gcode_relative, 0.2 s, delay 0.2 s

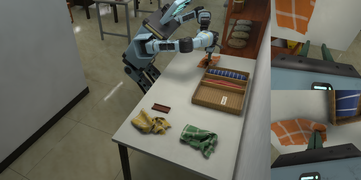R 538 7 876, 0 0 -100, -1 -100 0, 2. L 422 213 913, 0 0 -100, -100 1 0, 40. Base. Camera 811 -1714 1825, -41 69 -60, 88 47 -7

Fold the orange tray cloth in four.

T1 G91 G1 X1.3 Y0.6 Z-13.2 A0.0 B-0.4 C-0.8 S0.0
